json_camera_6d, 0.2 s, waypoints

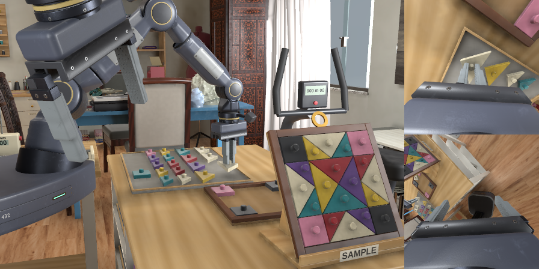R -103 -17 470, 20 84 51, -41 54 -74, 110. L 85 79 1340, 1 98 19, -78 13 -61, 14. Base. Camera 1197, -1 -98 -19
{"right": {"position": [-0.103, -0.017, 0.470], "rotation": [0.892, 0.064, -0.448, -0.408, 0.541, -0.735], "gripper": 0.110}, "left": {"position": [0.085, 0.079, 1.340], "rotation": [0.626, 0.140, -0.767, -0.780, 0.128, -0.613], "gripper": 0.014}, "base": [0.000, 0.000, 0.000]}

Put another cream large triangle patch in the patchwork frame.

{"right": {"position": [-0.103, -0.017, 0.469], "rotation": [0.892, 0.065, -0.448, -0.408, 0.542, -0.734], "gripper": 0.110}, "left": {"position": [0.092, 0.070, 1.313], "rotation": [0.715, 0.125, -0.688, -0.699, 0.143, -0.701], "gripper": 0.011}, "base": [0.000, 0.000, -0.001]}
